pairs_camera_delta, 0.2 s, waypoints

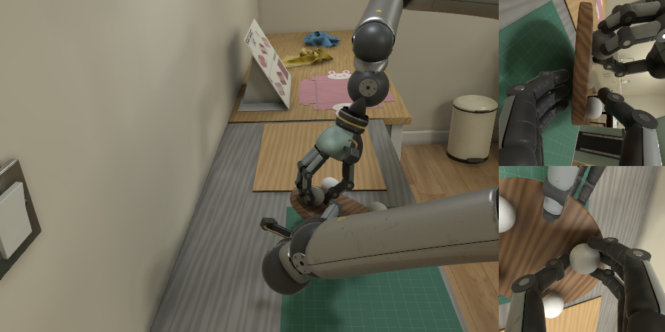R 138 56 953, -37 88 30, -92 -31 -23, 34, tips 0 -23 144, 23 16 145, 0 29 147, -23 16 144. L 153 117 904, 42 -15 90, 36 -88 -31, 39, tips 0 31 145, 23 -26 147, 0 -26 147, -23 -26 147. Base. Camera 617, -7 -89 -45

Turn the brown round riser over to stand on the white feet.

R: position x=+0 y=+0 z=+0 rotation rx=-0.1 ry=-0.1 rz=+0.2 grip=-15 thumb thumb_x=+0 thumb_y=+22 thumb_z=-9 index index_x=+0 index_y=-9 index_z=-3 middle middle_x=+0 middle_y=-24 middle_z=-7 ring ring_x=+0 ring_y=-7 ring_z=-3 | L: position x=+5 y=-2 z=+11 rotation rx=+0.2 ry=-0.2 rz=+0.4 grip=-21 thumb thumb_x=+0 thumb_y=-12 thumb_z=+0 index index_x=+0 index_y=+12 index_z=+0 middle middle_x=+0 middle_y=+12 middle_z=+0 ring ring_x=+0 ring_y=+12 ring_z=+0 | base forward=+0 left=+0 turn_left=+0.0
